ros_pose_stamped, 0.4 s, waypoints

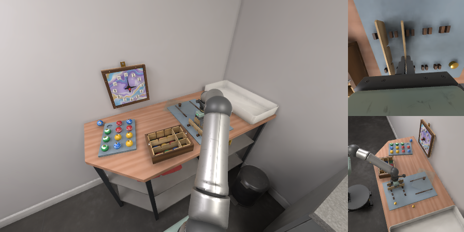R 559 -417 49, 0 0 -100, 1 -100 0, 3. Camera 8 109 704, 69 -37 -62, -47 -88 0
pose: {position: {x: 0.5590, y: -0.4169, z: 0.0493}, orientation: {x: -1.000, y: -0.005, z: 0.001, w: 0.001}}
gripper: {position: 0.0025}

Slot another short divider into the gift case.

pose: {position: {x: 0.5591, y: -0.4135, z: 0.0792}, orientation: {x: -1.000, y: -0.005, z: 0.000, w: 0.001}}
gripper: {position: 0.0000}
